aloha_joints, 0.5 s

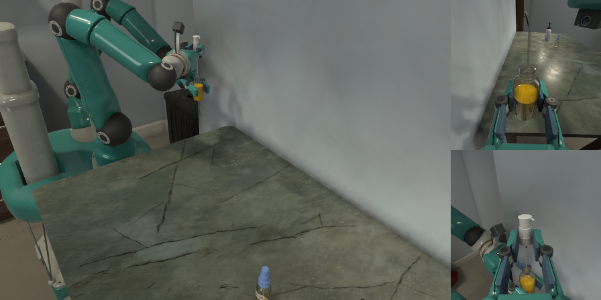R joints 60 -29 131 77 95 -120, 321 -277 291, 78 63 2, 63 -78 0, 21. L joints -47 31 115 111 38 38, 328 -282 162, 0 -98 -21, -100 0 1, 31. Torso joints 297. Camera -212 -1211 595, 48 70 -52, 82 -57 0
[-0.817, 0.546, 2.009, 1.933, 0.669, 0.663, 0.32, 1.046, -0.499, 2.285, 1.351, 1.649, -2.087, 0.22, 0.297]

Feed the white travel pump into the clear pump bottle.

[-0.818, 0.547, 2.008, 1.933, 0.669, 0.663, 0.22, 1.093, -0.411, 2.400, 1.316, 1.654, -2.295, 0.13, 0.297]
